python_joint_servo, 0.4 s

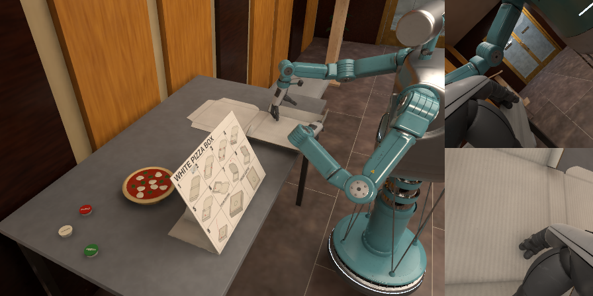R joints 75 5 -51 50 49 -93 -17, 587 -111 45, -33 -40 -85, 55 66 -52, 96, tips 15 -12 123, 21 106 124, 4 101 127. L joints 25 37 -19 110 101 -79 -63, 381 118 74, -5 -47 -88, 10 88 -47, 96, tips 15 12 123, 21 -105 125, 4 -106 125. Torso joints 258. Base. Camera 206 1326 885, 37 -72 -59, -89 -45 -2
right.servo_j([1.304, 0.085, -0.891, 0.864, 0.853, -1.619, -0.305])
right.gripper.move(0.096)
right.move_thumb(0.015, -0.012, 0.123)
right.move_index(0.021, 0.106, 0.124)
right.move_middle(0.004, 0.101, 0.127)
left.servo_j([0.437, 0.641, -0.337, 1.928, 1.757, -1.375, -1.096])
left.gripper.move(0.096)
left.move_thumb(0.015, 0.012, 0.123)
left.move_index(0.021, -0.105, 0.125)
left.move_middle(0.004, -0.106, 0.125)
torso.move(0.258)
base.move(0.000, 0.000, 0.000)

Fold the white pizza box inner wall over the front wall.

right.servo_j([1.326, 0.072, -0.917, 0.775, 0.898, -1.597, -0.639])
right.move_thumb(0.016, -0.011, 0.123)
right.move_index(0.022, 0.106, 0.124)
right.move_middle(0.003, 0.114, 0.124)
left.servo_j([0.407, 0.645, -0.293, 1.863, 1.833, -1.399, -1.191])
left.move_thumb(0.015, 0.013, 0.123)
left.move_index(0.021, -0.107, 0.124)
left.move_middle(0.003, -0.105, 0.125)
